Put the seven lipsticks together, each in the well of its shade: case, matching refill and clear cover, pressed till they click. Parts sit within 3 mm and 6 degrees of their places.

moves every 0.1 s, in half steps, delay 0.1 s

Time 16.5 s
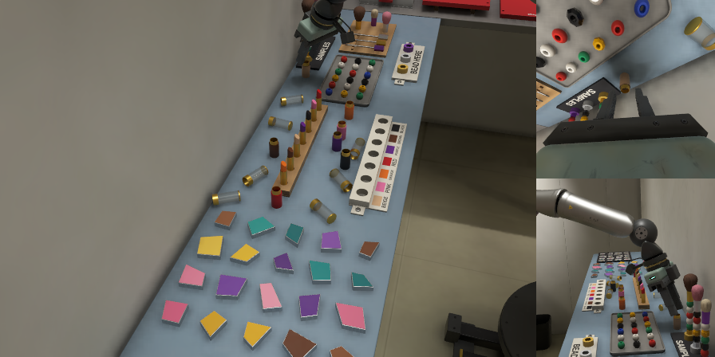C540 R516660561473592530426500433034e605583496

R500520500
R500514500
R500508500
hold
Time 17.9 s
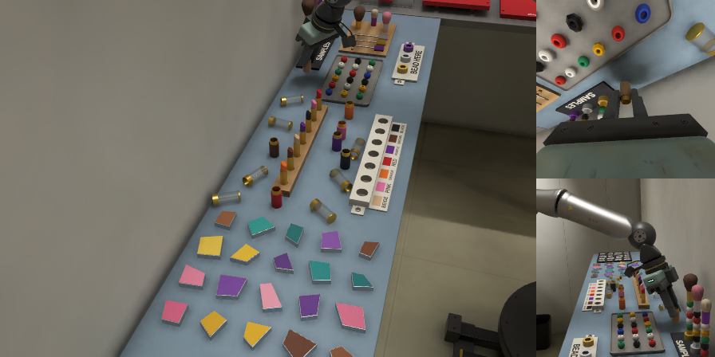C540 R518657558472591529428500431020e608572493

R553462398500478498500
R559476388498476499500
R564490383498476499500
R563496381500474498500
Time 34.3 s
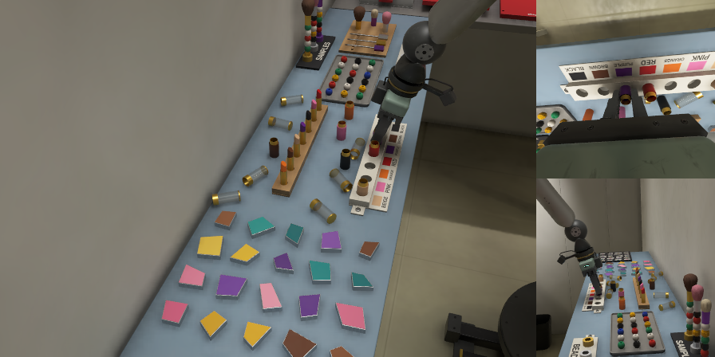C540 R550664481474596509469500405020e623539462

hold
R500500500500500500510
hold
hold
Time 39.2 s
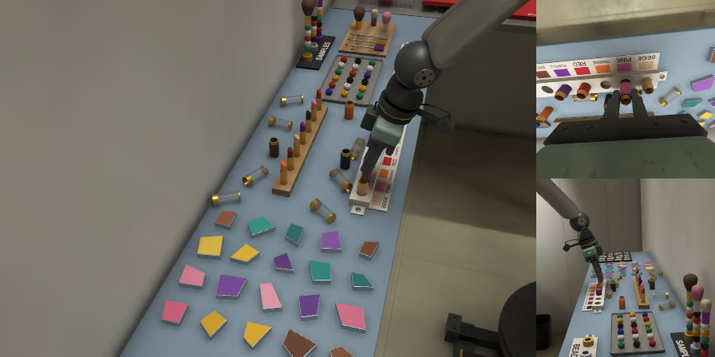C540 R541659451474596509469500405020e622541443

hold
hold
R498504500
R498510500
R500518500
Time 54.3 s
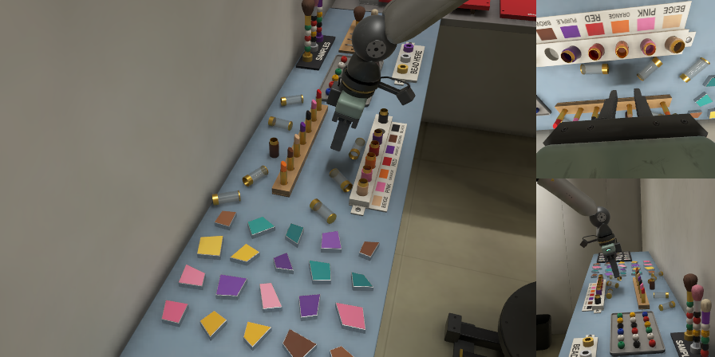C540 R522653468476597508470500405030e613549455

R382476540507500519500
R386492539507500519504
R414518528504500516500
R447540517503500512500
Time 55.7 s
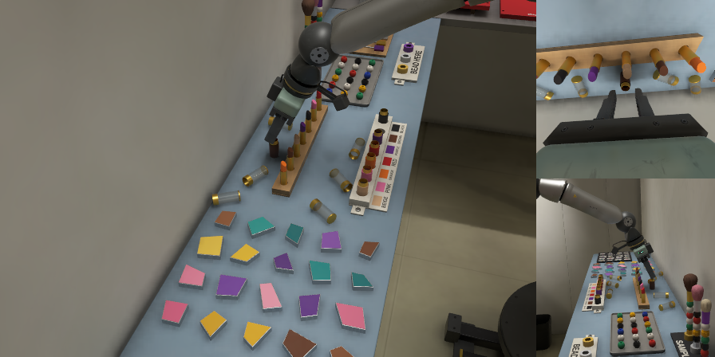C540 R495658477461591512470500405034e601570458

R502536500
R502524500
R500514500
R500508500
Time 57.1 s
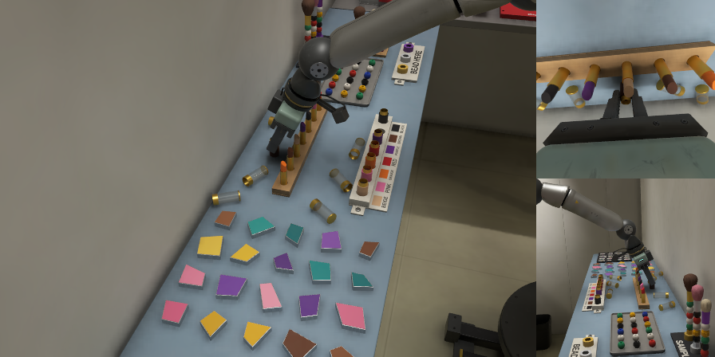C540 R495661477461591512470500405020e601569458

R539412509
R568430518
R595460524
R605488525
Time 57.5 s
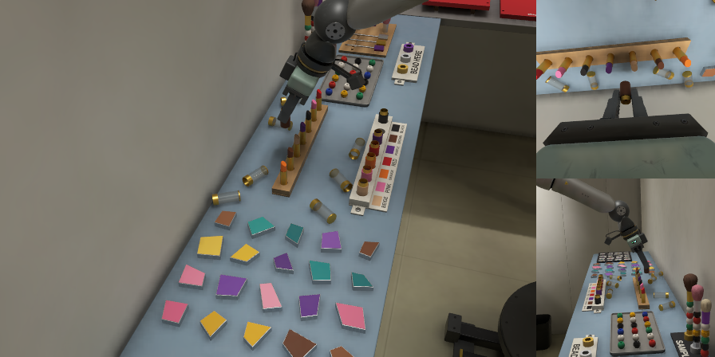C540 R507645480461591513470500405020e613550459

R609506524
R608520527
R608528527
R605536525
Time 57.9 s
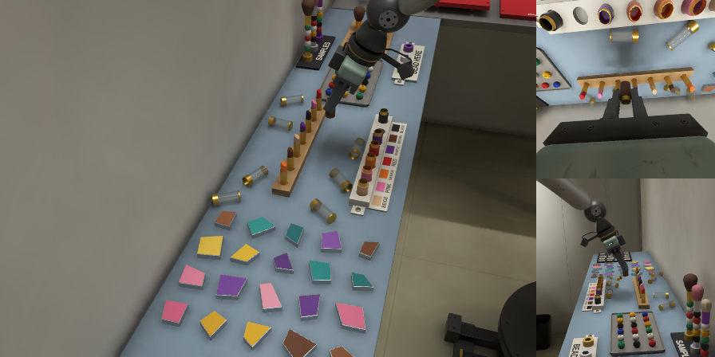C540 R531647485461591513470500405020e625537462

R599538525
R583538520
R559536514
R531528507
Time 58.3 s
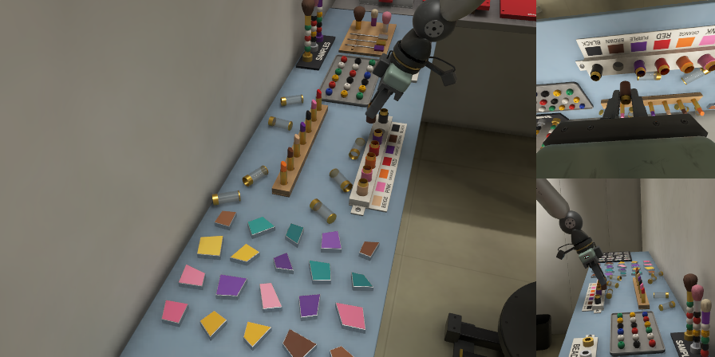C540 R551655490461591512470500405020e631533467

R511520501
hold
R500504500
hold
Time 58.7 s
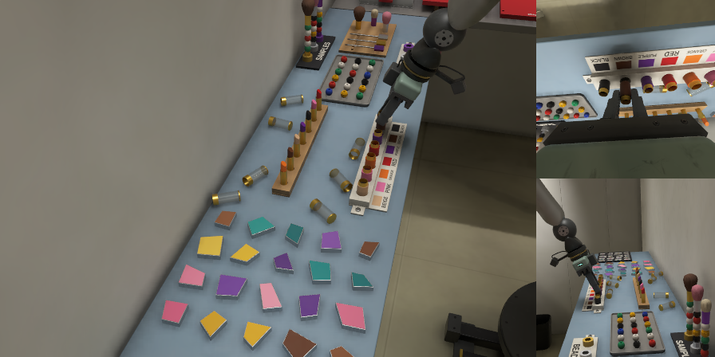C540 R553659491461591512470500405020e630534467

hold
hold
R500504500
R500510500
R500518500
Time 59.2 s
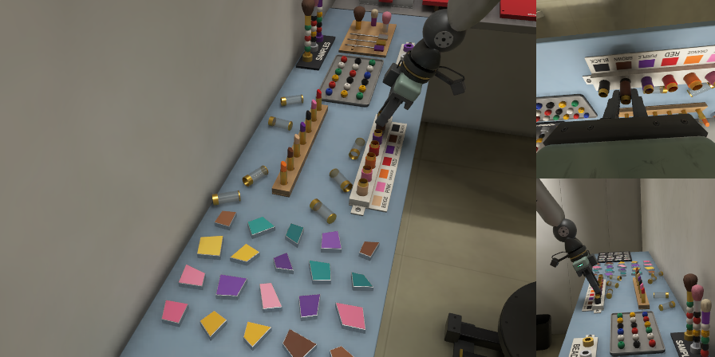C540 R553660491461591512470500405020e629535468

R500524500
R500520500
R500512500
hold
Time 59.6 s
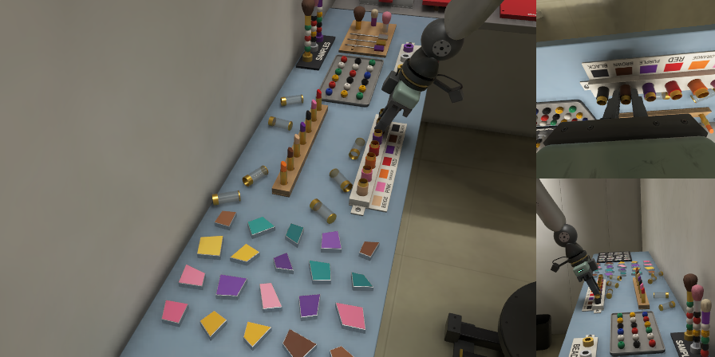C540 R553664491461591512470500405020e627537468

hold
hold
R500500500500500500510
hold
hold
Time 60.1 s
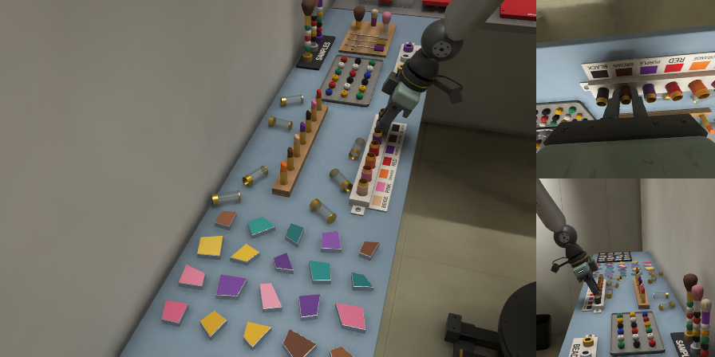C540 R553664491461591512470500405030e627537468

hold
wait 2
R500474500
R494446500
R464436503497500497500
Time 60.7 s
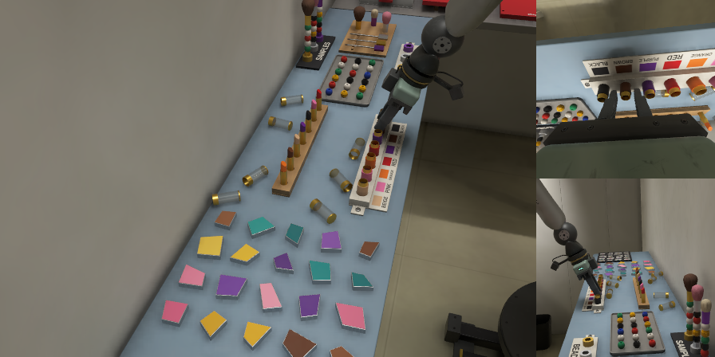C540 R552656491462592512470500405030e630534467

R427444506496500493500
R403462508498500490500
R394476506498500490500
R393488508498500490500
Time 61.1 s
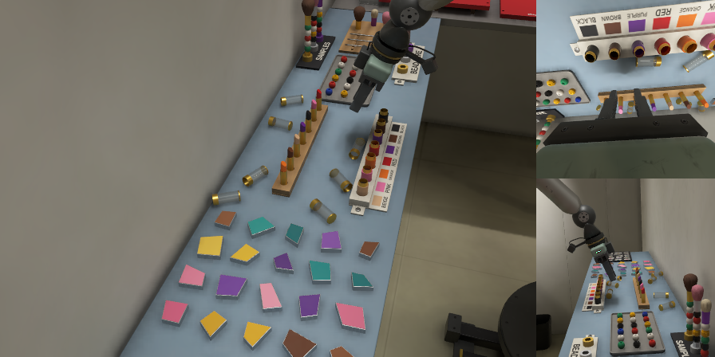C540 R533649492468594510470500405030e623540468

R401494506498500490495
R420502503498500492500
R441508504499500496500
R470512503
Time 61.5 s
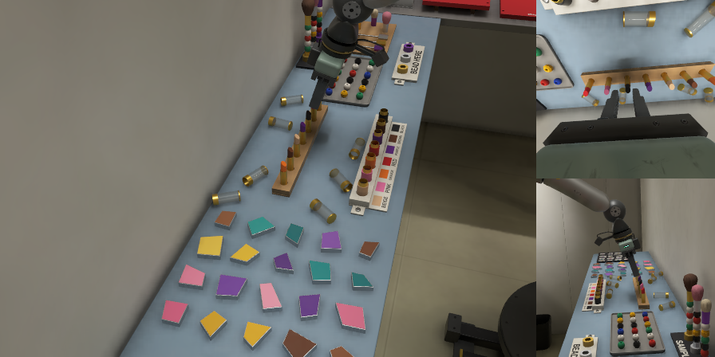C540 R516649493474596509469500405025e611554469

R490514500500500500500
R498508500
R500504500
hold
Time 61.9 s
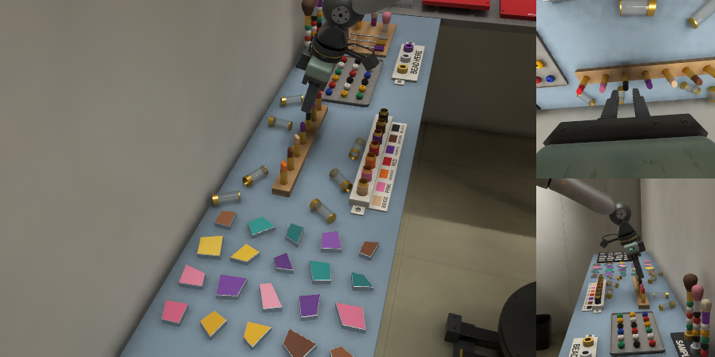C540 R514651493474596509469500405025e609556469

hold
hold
R500524500
R500546500
R500546500
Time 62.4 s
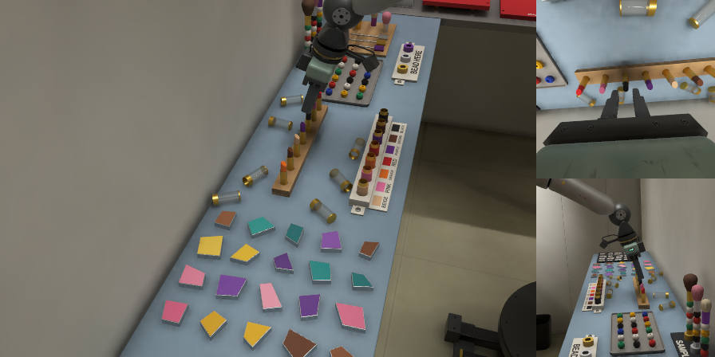C540 R515655493474596509469500405025e608558470

R500528500
R500516500
R500510500
hold
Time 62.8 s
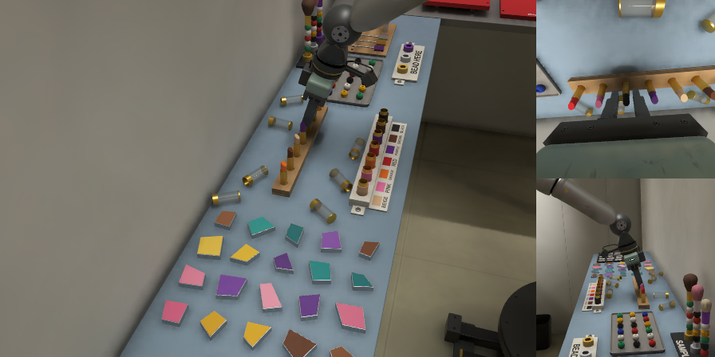C540 R514661493474596509469500405025e607560470

hold
R500500500500500500475
hold
hold
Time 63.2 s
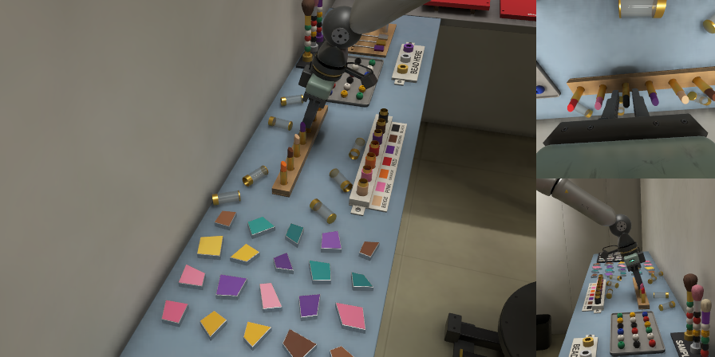C540 R515661493474596509469500405012e607560470

hold
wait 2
R500472500
R507446502
R539438507
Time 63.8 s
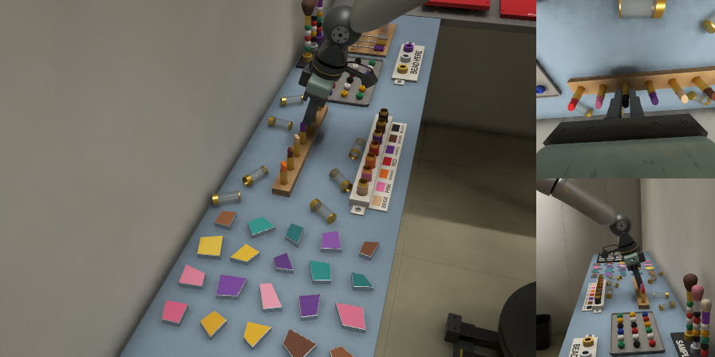C540 R515657493474596509469500405012e609557470

R576446514
R599460517
R608476518
R612488519
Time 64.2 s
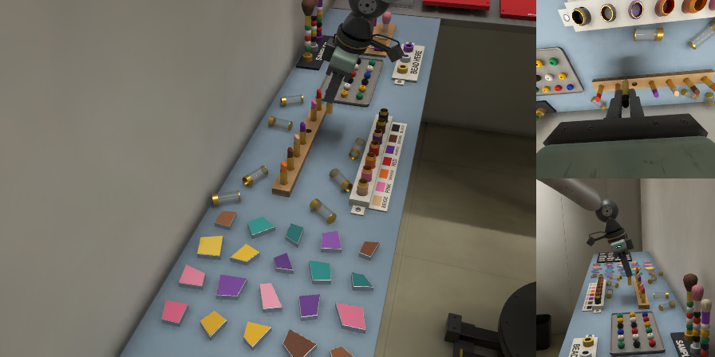C540 R532647496473596509469500405012e623540470

R610494520
R591504517
R567512512
R536514505
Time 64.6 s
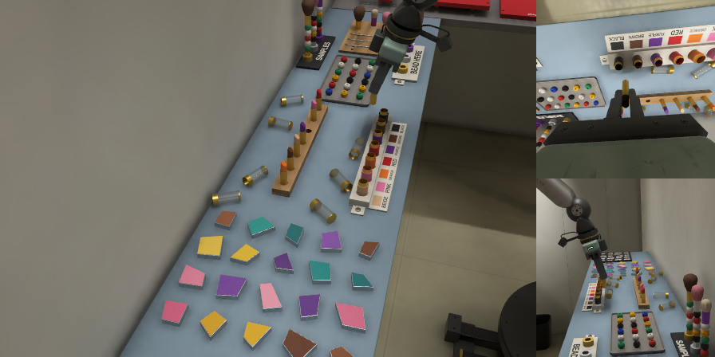C540 R554646500474596509470500405012e635531472

R511514501
R500510500
hold
R500502500
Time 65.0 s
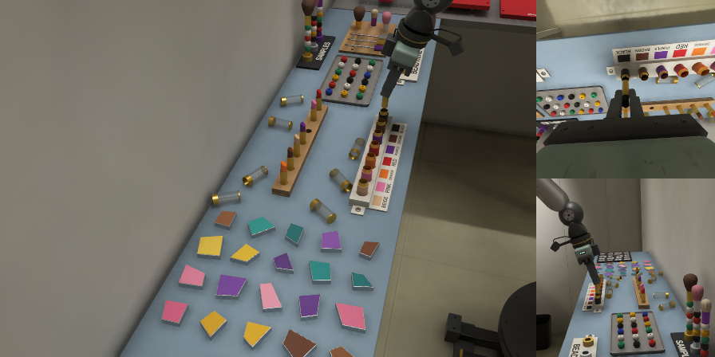C540 R557648501474596509470500405012e635531472

hold
hold
hold
R500504500
R500512500500500498500
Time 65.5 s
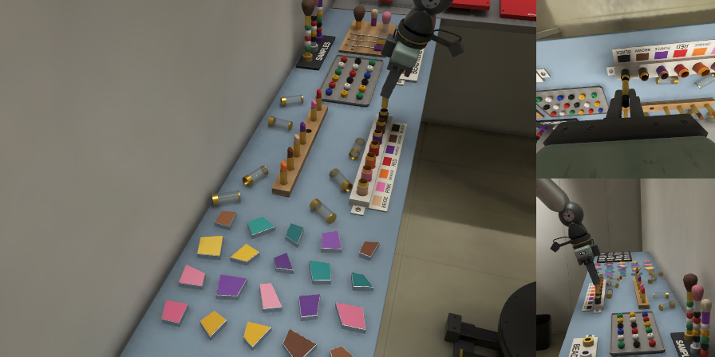C540 R556649501474596509469500405012e635532473

R500524500
R498532500
R500528500
R500520500
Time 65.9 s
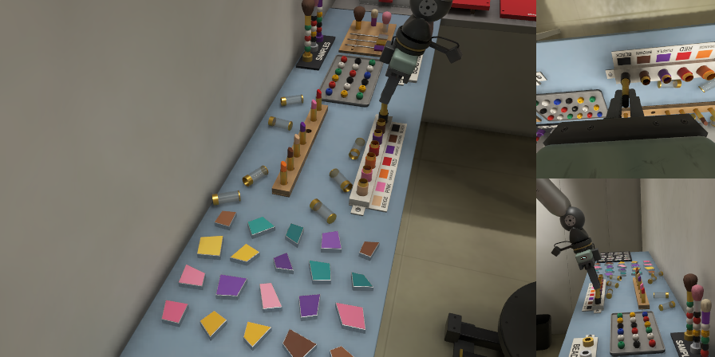C540 R556654501475596508469500405012e631534474

R500512500
hold
R500502500
hold
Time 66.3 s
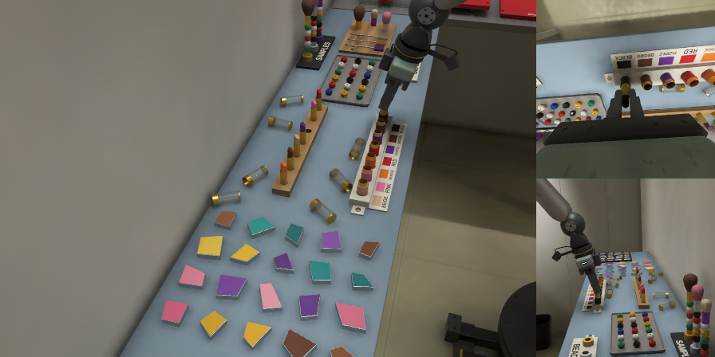C540 R556656501475596508469500405012e631535474

hold
hold
R500500500500500500510
R500500500500500500506
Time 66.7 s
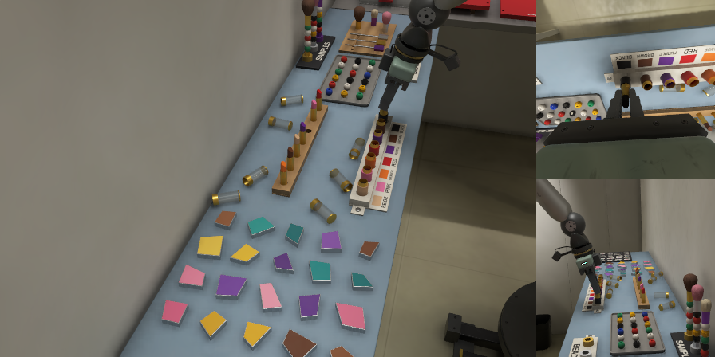C540 R556657501475596508469500405020e631535474

hold
hold
R500496500497500486500
R502484500489500464500
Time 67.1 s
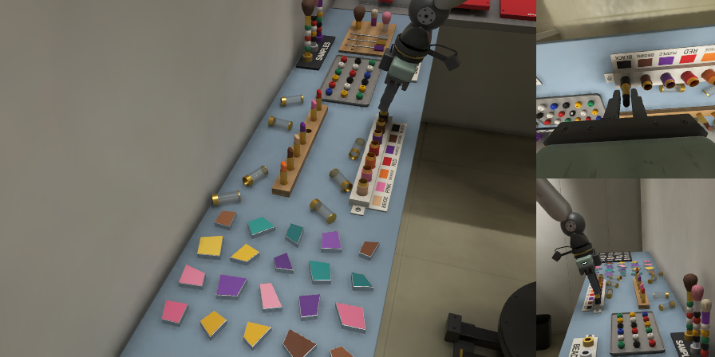C540 R557656501479597507469501405018e630536474

R500480498486500460500
R500486500489500474500
R502494500495500487500
hold
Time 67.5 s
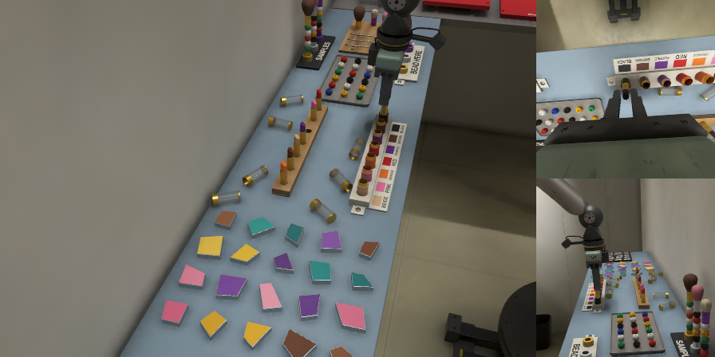C540 R557653501500600500470500405018e625540476

R500500500500500500493
hold
hold
hold
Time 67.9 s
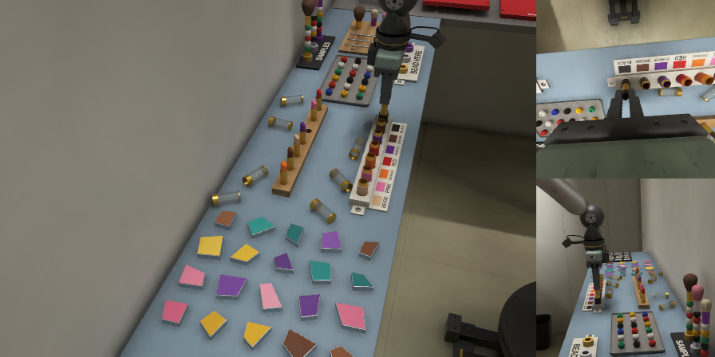C540 R557653501500600500470500405011e625540476

hold
hold
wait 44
R500504500
R500514500
